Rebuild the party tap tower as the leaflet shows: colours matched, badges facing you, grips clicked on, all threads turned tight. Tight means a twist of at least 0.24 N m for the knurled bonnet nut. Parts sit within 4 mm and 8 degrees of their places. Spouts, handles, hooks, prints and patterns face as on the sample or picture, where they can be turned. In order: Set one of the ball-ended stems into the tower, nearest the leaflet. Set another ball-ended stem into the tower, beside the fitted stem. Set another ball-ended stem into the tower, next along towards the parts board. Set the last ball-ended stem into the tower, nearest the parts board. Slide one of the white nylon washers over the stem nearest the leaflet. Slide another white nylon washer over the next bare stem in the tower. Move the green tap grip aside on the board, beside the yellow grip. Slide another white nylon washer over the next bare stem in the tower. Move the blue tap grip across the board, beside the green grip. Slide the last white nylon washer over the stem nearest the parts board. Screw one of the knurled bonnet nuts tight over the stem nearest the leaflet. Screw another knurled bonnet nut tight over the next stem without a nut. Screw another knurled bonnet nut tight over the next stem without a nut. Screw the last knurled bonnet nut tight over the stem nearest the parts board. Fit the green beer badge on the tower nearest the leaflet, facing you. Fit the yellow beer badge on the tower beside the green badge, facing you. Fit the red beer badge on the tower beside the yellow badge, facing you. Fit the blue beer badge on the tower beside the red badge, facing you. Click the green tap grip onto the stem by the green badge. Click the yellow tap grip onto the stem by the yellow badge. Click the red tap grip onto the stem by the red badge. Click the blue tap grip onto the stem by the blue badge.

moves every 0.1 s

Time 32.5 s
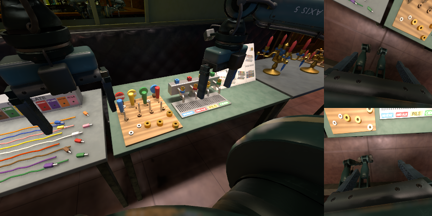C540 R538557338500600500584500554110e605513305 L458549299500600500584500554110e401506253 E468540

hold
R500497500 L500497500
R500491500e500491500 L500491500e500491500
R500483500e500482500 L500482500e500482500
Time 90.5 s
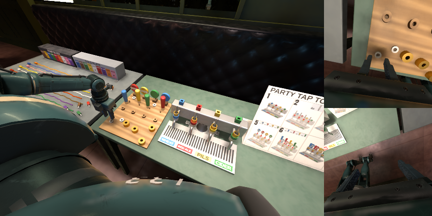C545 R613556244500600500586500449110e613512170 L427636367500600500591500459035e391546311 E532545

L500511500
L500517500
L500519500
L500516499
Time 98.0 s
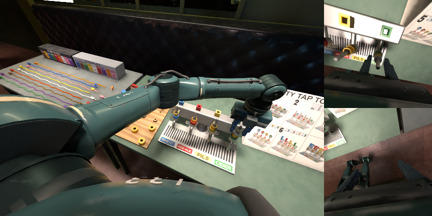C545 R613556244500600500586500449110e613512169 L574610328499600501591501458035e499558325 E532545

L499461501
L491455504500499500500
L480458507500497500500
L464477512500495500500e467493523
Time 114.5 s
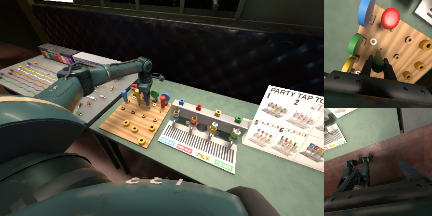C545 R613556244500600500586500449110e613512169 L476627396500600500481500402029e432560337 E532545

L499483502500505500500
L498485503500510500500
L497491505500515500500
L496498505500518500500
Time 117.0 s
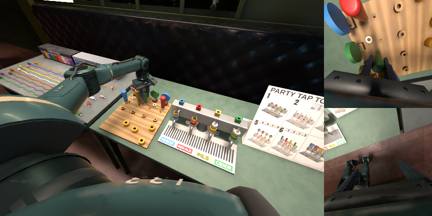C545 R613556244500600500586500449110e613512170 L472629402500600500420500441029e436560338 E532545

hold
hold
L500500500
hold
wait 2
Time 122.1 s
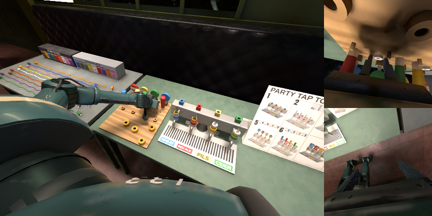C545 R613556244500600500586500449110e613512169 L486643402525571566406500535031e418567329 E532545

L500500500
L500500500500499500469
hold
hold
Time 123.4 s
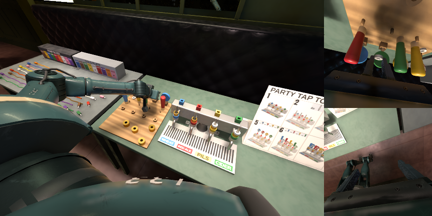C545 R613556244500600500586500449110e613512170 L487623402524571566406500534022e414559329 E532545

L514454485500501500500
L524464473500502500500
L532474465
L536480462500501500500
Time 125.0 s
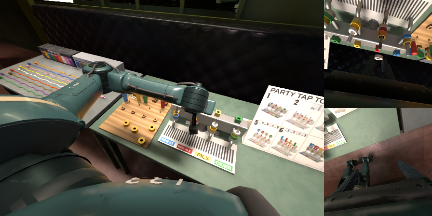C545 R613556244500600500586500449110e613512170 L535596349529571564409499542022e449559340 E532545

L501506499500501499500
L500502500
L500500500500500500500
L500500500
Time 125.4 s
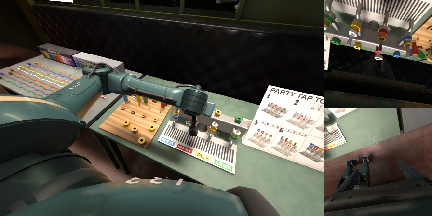C545 R613556244500600500586500449110e613512170 L535597349530571564410500543022e448560340 E532545

hold
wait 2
L500504500
L500508500
L500510500
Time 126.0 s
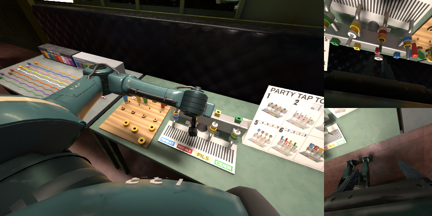C545 R613556244500600500586500449110e613512170 L535599349530571564409499542022e448560340 E532545

L500511500
L500514500
L500517500
L500520500
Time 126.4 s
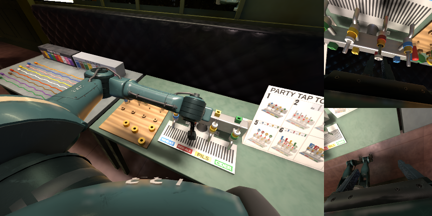C545 R613556244500600500586500449110e613512170 L535604349530571564409499542022e448563339 E532545

L500522500
L500518500
L500511499
L500505499
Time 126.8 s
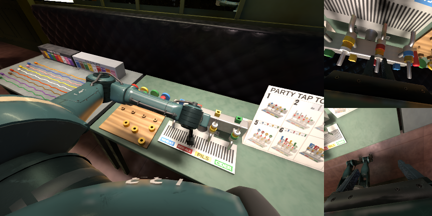C545 R613556244500600500586500449110e613512169 L535612349530571564409500542022e448566338 E532545

hold
hold
L500502500500500500512
hold
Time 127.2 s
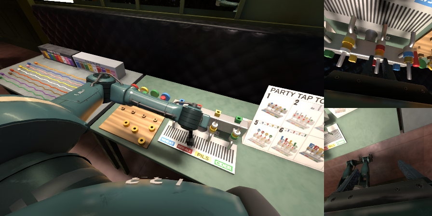C545 R613556244500600500586500449110e613512170 L535612349530570564409499542026e448567338 E532545

hold
hold
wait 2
L500493500
L499485500
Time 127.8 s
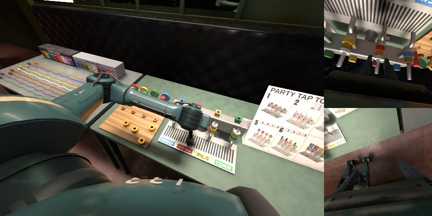C545 R613556244500600500586500449110e613512169 L535611349530570564409500542034e448566338 E532545

L499471501
L496462504499499501511e499479506
L481467513496496502500e484477505
L465480522492493503500
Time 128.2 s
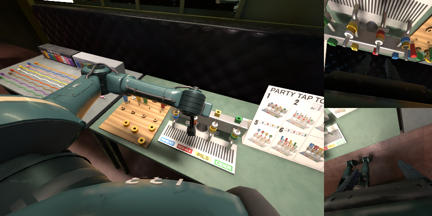C545 R613556244500600500586500449110e613512170 L534599350529571564409499542042e445559340 E532545

L455495528490492504500
L452505530490491504500
L451509531489491504500
L451509530489491504500
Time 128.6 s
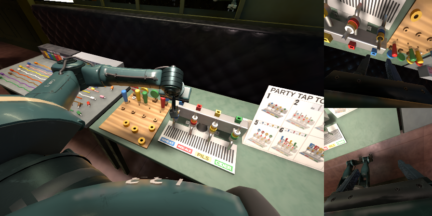C545 R613556244500600500586500449110e613512169 L512598363516583554404500529045e428554337 E532545

L451509530489491503500
L451509530489491503500
L451509530489491503500
L452508530489491502500
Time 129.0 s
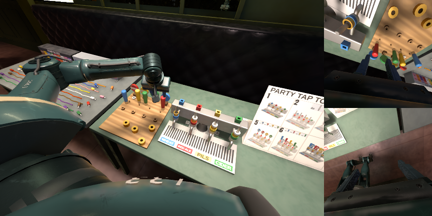C545 R613556244500600500586500449110e613512169 L491602375506591541401500516045e415552332 E532545

L452508530489491501500
L451508529488491501500
L452508529488491501500
L452508529489490501500
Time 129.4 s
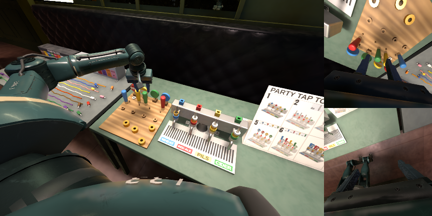C545 R613556244500600500586500449110e613512170 L471605387502597525400501503045e410550329 E532545

L452509529489490501500e501496501
L453508529489491500500
L456507528489492499500
L459510524490492499500
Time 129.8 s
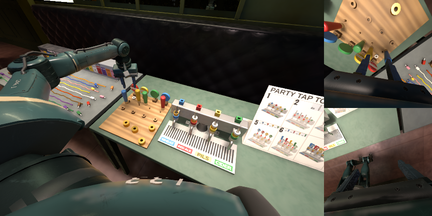C545 R613556244500600500586500449110e613512170 L451608399500600508401501489045e412550330 E532545

L468514519493494500500
L478517513495496500500
L489516507
L495512503
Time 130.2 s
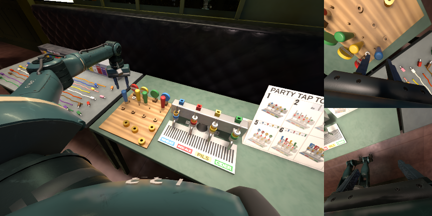C545 R613556244500600500586500449110e613512169 L442614405501600500401501483045e419552334 E532545

R500500500 L499506501500499501500
hold
hold
hold
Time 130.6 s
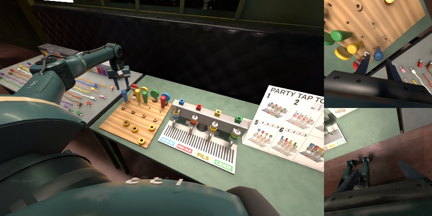C545 R613556244500600500586500449110e613512170 L441616405500600500402500482045e420553334 E532545

hold
L499504500
L499510500
L500517499
L501521500
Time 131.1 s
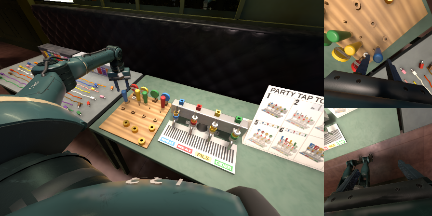C545 R613556244500600500586500449110e613512170 L441620405500600500402500482045e420555334 E532545

L500522500
L500520500
L500514500
L500508500
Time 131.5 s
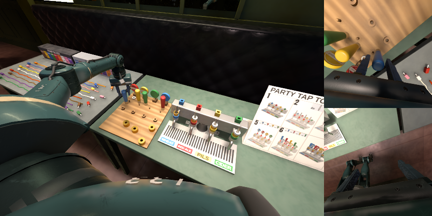C545 R613556244500600500586500449110e613512170 L441628405500600500402500482045e423558334 E532545

L500504500
hold
hold
L500500500500500500460
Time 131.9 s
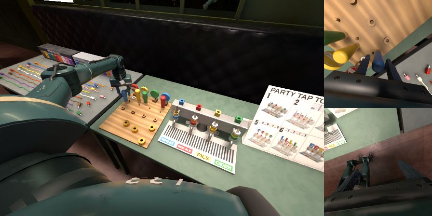C545 R613556244500600500586500449110e613512170 L441629405500600500402500482045e423558334 E532545

L500500500500500500460
L500500500500500500460
hold
hold
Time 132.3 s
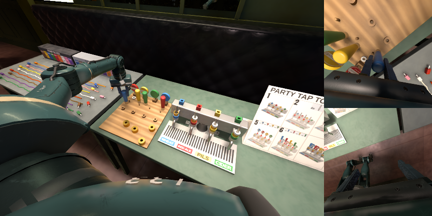C545 R613556244500600500586500449110e613512170 L441629405500600500402500482029e423558334 E532545

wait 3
L500494500
L501486500
L504473498501501500500
L509464495500502500500
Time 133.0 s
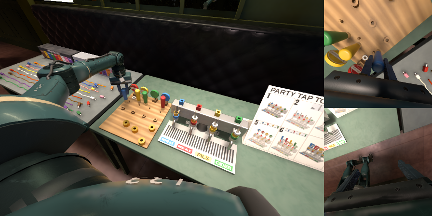C545 R613556244500600500586500449110e613512169 L442624405500600500401500483029e421556334 E532545

L523470486500506500500e488486497
L538484478500509500500e491491497
L546498472500511500500
L547505472499512499500
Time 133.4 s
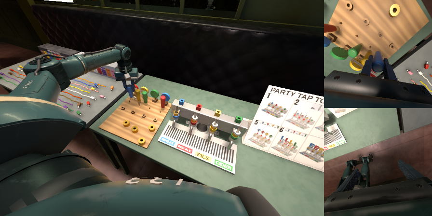C545 R613555244500600500586500449110e613512170 L455615397500600501400500494029e417552333 E532545

L545510473499512499500
L540512476499510500500
L530516482500507500500
L519519488500505500500
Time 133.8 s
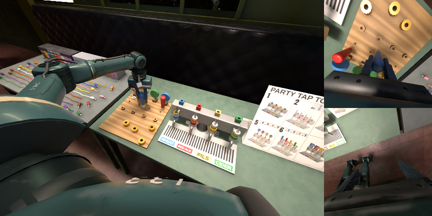C545 R613555244500600500586500449110e613512170 L472621387500600500400500509029e420556334 E532545

L509517494
L504512498
L501505500
hold
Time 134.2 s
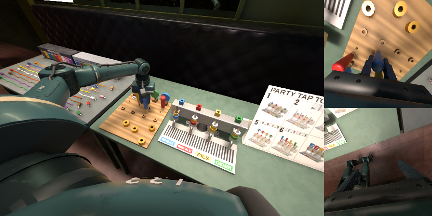C545 R613555244500600500586500449110e613512170 L475626386500600500401500511029e422558334 E532545

L499500500
hold
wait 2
L500502500
L500506500
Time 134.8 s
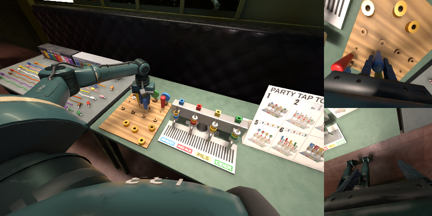C545 R613555244500600500586500449110e613512170 L474627386500600500401500511029e422558334 E532545

L500508500
L500507500
hold
hold
hold
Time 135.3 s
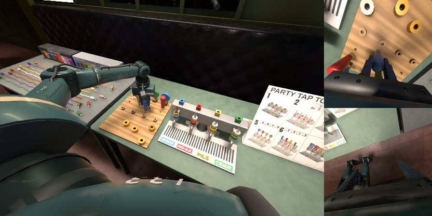C545 R613555244500600500586500449110e613512170 L474629386500600500401500511029e422559334 E532545

L500500500500500500516
hold
hold
hold
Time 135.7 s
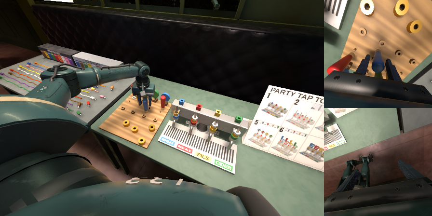C545 R613555244500600500586500449110e613512170 L474629386500600500401500511045e422559334 E532545

hold
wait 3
L500494500
L500486500
L500473501
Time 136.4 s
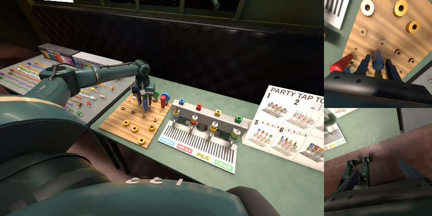C545 R613555244500600500586500449110e613512170 L474626386500600500401500511045e422558334 E532545

L499464502501500499486e493485500
L494464506506502499500e487484497
L487472511512504499500e479486492
L484486515516505498500
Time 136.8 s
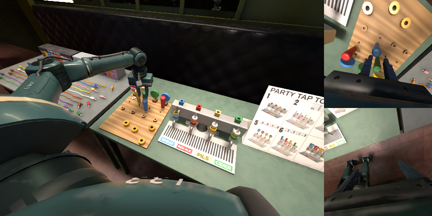C545 R613556244500600500586500449110e613512170 L472614387501600506401500513031e416552332 E532545

L483496516517506497500
L482501516517506496500
L482501517517505496500
L482501517517505496500
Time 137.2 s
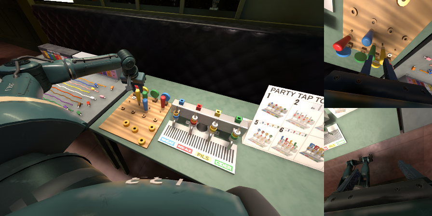C545 R613555244500600500586500449110e613512170 L464612395507594533402500521031e406550326 E532545

L483501516517506495500
L483501515517506495500
L483500515517506495500
L483499515517506494500
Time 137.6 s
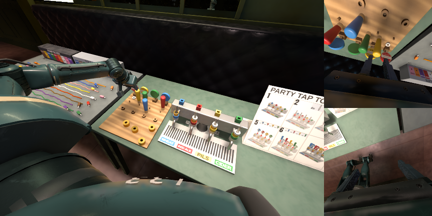C545 R613555244500600500586500449110e613512170 L457612402517582554404500530031e398549319 E532545

L483499515517505494500
L483500515517505494500
L484503514516505493500
L487515511513505494500
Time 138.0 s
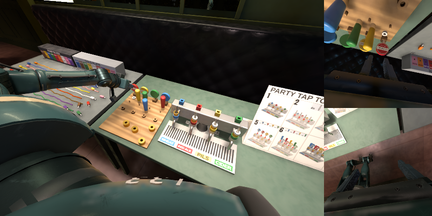C545 R613555244500600500586500449110e613512170 L449613408528565571407500536031e393547314 E532545

L492527507509504496500
L497532503505502498500
L499529501
L499521500
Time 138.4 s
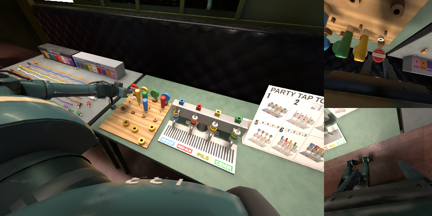C545 R613555244500600500586500449110e613512170 L447625410533557575408500540031e395553315 E532545

L500513500500500500500
L500506500
L500502500
hold
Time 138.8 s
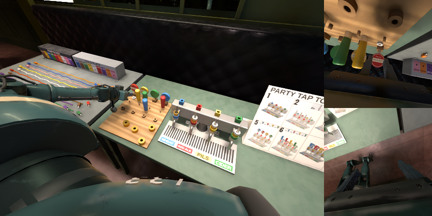C545 R613555244500600500586500449110e613512170 L447628410533557575408500540031e396556315 E532545

hold
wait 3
L501505503
L503510507
L505515510
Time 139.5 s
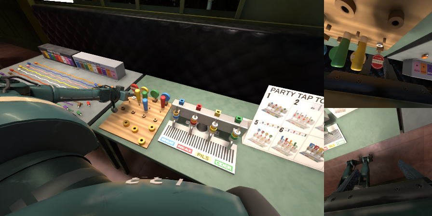C545 R613555244500600500586500449110e613512170 L448630411533557575408500540031e397558316 E532545

L505516511
L505516510
L504515509
L504515509
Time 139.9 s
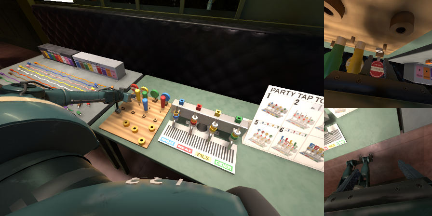C545 R613555244500600500586500449110e613512170 L450637416533557575408501540031e402564319 E532545

L504514509
L503512508
L503509506
hold
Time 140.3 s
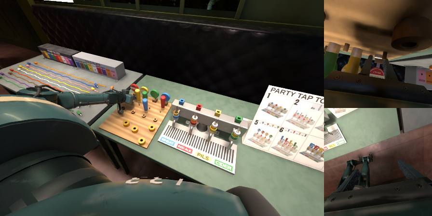C545 R613555244500600500586500449110e613512170 L451642419533557575408500540031e407569321 E532545

hold
hold
L499500500500500500469
hold
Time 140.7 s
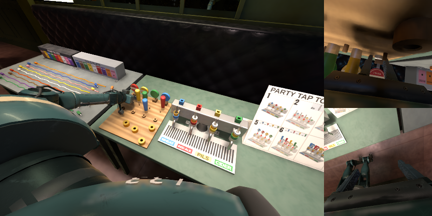C545 R613555244500600500586500449110e613512170 L451642419533557575408500540026e407569321 E532545

hold
hold
hold
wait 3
L499495497
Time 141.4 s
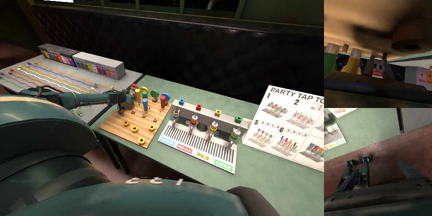C545 R613555244500600500586500449110e613512170 L451642419533557575408500540022e407569321 E532545

L497488493
L495479489
L494474485
L493471483
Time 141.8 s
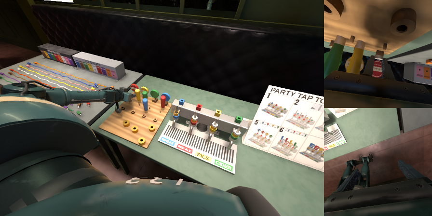C545 R613555244500600500586500449110e613512170 L449634415533557575408500540022e401562318 E532545

L493471483
L494469486
L498468488
L512468484
